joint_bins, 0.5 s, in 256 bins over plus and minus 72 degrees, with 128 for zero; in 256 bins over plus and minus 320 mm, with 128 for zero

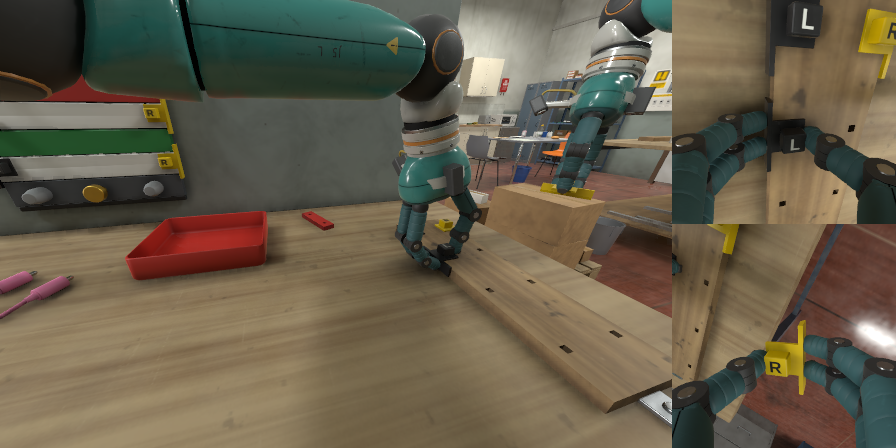R joints 84 57 -59 48 -83 103 -123, 563 -356 964, -18 20 -96, 66 -70 -27, 24, tips 0 -20 145, 12 22 146, -12 22 146. L joints 90 12 -67 65 -102 74 -6, 499 -151 883, 6 -27 -96, 26 -92 28, 25, tips 0 22 145, 12 -20 146, -12 -20 146. Torso joints 471. Base. Head 0 24. Camera 200 0 1057, 91 0 -41, 0 -100 0

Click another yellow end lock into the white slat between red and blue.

127 127 128 133 128 126 134 19 128 128 128 128 128 128 128 128 128 134 132 131 133 132 135 132 21 128 128 128 128 128 128 128 128 128 128 128 128 128 128 128
